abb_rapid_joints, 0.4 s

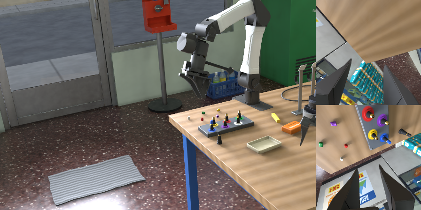R joints 3 -10 116 49 81 19, 348 -245 122, 41 18 -89, 18 95 27, 48. L joints -12 -14 119 50 79 26, 338 306 124, 45 -10 -89, -49 80 -34, 75. Camera 1158 1034 700, -41 -84 -37, -88 47 -9
T_ROB_R: MoveAbsJ [2.9,-10.2,115.8,49.1,81.1,18.7], vmax, fine, tool0;
T_ROB_R: g_MoveTo 48.0;
T_ROB_L: MoveAbsJ [-11.6,-14.2,119.1,49.6,79.3,25.9], vmax, fine, tool0;
T_ROB_L: g_MoveTo 75.0;

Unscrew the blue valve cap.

T_ROB_R: MoveAbsJ [12.5,1.4,105.9,58.9,87.2,66.1], vmax, fine, tool0;
T_ROB_R: g_MoveTo 38.0;
